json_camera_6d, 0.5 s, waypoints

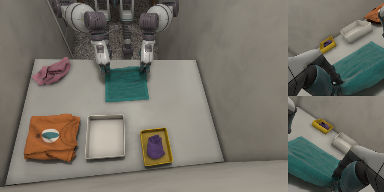R -212 -145 865, -9 50 86, 16 86 -48, 0, tips 21 45 154, 29 66 155, 6 63 155. L -7 -158 900, -15 50 85, -16 -86 48, 0, tips 21 -44 153, 34 -62 155, 6 -62 154. Base. Camera 822, 13 -41 -90
{"right": {"position": [-0.212, -0.145, 0.865], "rotation": [0.983, -0.095, 0.158, 0.160, 0.863, -0.479], "gripper": 0.000, "thumb": [0.021, 0.045, 0.154], "index": [0.029, 0.066, 0.155], "middle": [0.006, 0.063, 0.155]}, "left": {"position": [-0.007, -0.158, 0.900], "rotation": [-0.976, 0.065, -0.206, -0.159, -0.861, 0.483], "gripper": 0.000, "thumb": [0.021, -0.044, 0.153], "index": [0.034, -0.062, 0.155], "middle": [0.006, -0.062, 0.154]}, "base": [0.000, 0.000, 0.000]}

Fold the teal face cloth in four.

{"right": {"position": [-0.203, -0.114, 0.829], "rotation": [0.983, -0.094, 0.156, 0.157, 0.875, -0.457], "gripper": 0.000, "thumb": [0.025, 0.075, 0.142], "index": [0.029, 0.047, 0.147], "middle": [0.007, 0.053, 0.150]}, "left": {"position": [0.002, -0.127, 0.864], "rotation": [-0.976, 0.067, -0.206, -0.157, -0.873, 0.462], "gripper": 0.000, "thumb": [0.025, -0.073, 0.142], "index": [0.029, -0.044, 0.147], "middle": [0.007, -0.054, 0.150]}, "base": [0.000, 0.000, 0.000]}
